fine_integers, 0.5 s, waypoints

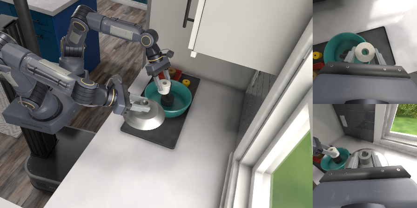R 593 -274 295, 85 38 -37, 41 -91 -1, 37. L 631 -31 198, 46 -25 -85, -47 -88 0, 52. Base. Camera 705 -914 955, -8 70 -71, 97 21 10
59251,-27417,29539,-23668,-5024,-16005,3698,63104,-3148,19764,28144,-7105,7967,5212,0,0,0

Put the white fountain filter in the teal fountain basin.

59220,-27425,29606,-23661,-5021,-16023,2704,65169,5220,19702,27730,-8069,7833,4844,-6,-56,5
